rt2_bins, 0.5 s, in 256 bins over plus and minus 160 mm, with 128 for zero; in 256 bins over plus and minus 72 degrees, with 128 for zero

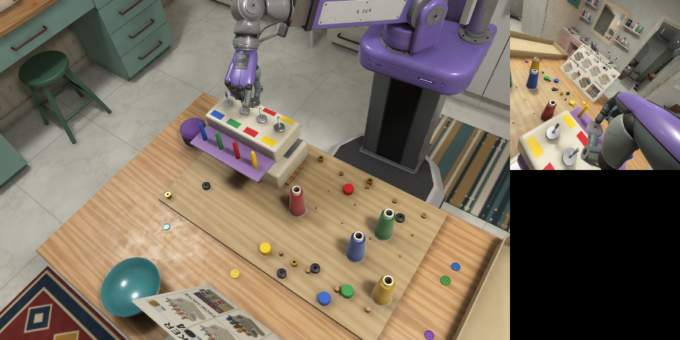R 573 -202 287, 5 14 -99, 96 27 9, 4, tips 18 30 104, 18 65 105, 7 32 70, -8 28 64, -16 31 56. Base. Camera 1132 288 1037, -42 -40 -81, -56 82 -11

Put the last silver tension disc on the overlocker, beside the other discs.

0 109 47 120 131 128 95 255 128 128 128 128 128 128 128 128 128 128 128 128 128 128 128 128 128 128
